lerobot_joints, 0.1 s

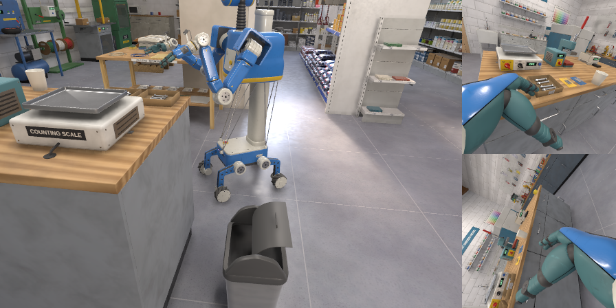R joints 7 40 26 110 -89 60 -105, 559 -328 1020, 32 94 12, 89 -26 -36, 96, tips 15 -12 123, 21 106 124, 4 106 125. L joints 34 15 5 134 4 -107 78, 577 208 1023, 62 -49 -61, -62 -78 1, 96, tips 15 12 123, 21 -105 124, 4 -106 126. Torso joints 489. Base. Camera 867 1756 1314, -35 -80 -48, -92 39 2
{"right_j1.pos": 7.3, "right_j2.pos": 39.9, "right_j3.pos": 26.1, "right_j4.pos": 110.2, "right_j5.pos": -88.8, "right_j6.pos": 59.7, "right_j7.pos": -105.3, "right_grip.pos": 100, "right_thumb_x.pos": 15.0, "right_thumb_y.pos": -12.0, "right_thumb_z.pos": 123.1, "right_index_x.pos": 21.2, "right_index_y.pos": 105.6, "right_index_z.pos": 124.3, "right_middle_x.pos": 4.0, "right_middle_y.pos": 106.3, "right_middle_z.pos": 125.3, "left_j1.pos": 34.1, "left_j2.pos": 14.7, "left_j3.pos": 5.3, "left_j4.pos": 133.6, "left_j5.pos": 4.3, "left_j6.pos": -107.5, "left_j7.pos": 78.1, "left_grip.pos": 100, "left_thumb_x.pos": 15.2, "left_thumb_y.pos": 12.4, "left_thumb_z.pos": 122.8, "left_index_x.pos": 21.1, "left_index_y.pos": -105.4, "left_index_z.pos": 124.3, "left_middle_x.pos": 3.6, "left_middle_y.pos": -106.1, "left_middle_z.pos": 125.8, "t1.pos": 488.9, "forward.pos": 0.0, "left.pos": 0.0, "turn_left.pos": 0.0}

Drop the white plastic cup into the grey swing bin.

{"right_j1.pos": 7.3, "right_j2.pos": 39.9, "right_j3.pos": 26.1, "right_j4.pos": 110.1, "right_j5.pos": -88.7, "right_j6.pos": 59.8, "right_j7.pos": -105.4, "right_grip.pos": 100, "right_thumb_x.pos": 15.0, "right_thumb_y.pos": -12.0, "right_thumb_z.pos": 123.1, "right_index_x.pos": 21.2, "right_index_y.pos": 105.6, "right_index_z.pos": 124.3, "right_middle_x.pos": 4.0, "right_middle_y.pos": 106.3, "right_middle_z.pos": 125.3, "left_j1.pos": 34.1, "left_j2.pos": 14.7, "left_j3.pos": 5.3, "left_j4.pos": 133.6, "left_j5.pos": 4.3, "left_j6.pos": -107.5, "left_j7.pos": 78.1, "left_grip.pos": 100, "left_thumb_x.pos": 15.4, "left_thumb_y.pos": 11.9, "left_thumb_z.pos": 122.7, "left_index_x.pos": 21.0, "left_index_y.pos": -105.4, "left_index_z.pos": 124.5, "left_middle_x.pos": 3.6, "left_middle_y.pos": -106.3, "left_middle_z.pos": 125.7, "t1.pos": 488.9, "forward.pos": 51.5, "left.pos": -26.0, "turn_left.pos": -1.1}
